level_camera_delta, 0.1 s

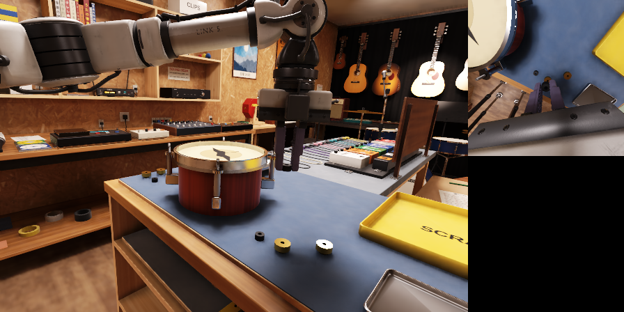R 96 110 415, 0 100 0, 100 0 -2, 16. Base. Camera 263, 1 24 97, 100 -5 0

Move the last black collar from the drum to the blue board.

R522548493500500499484 B500500500
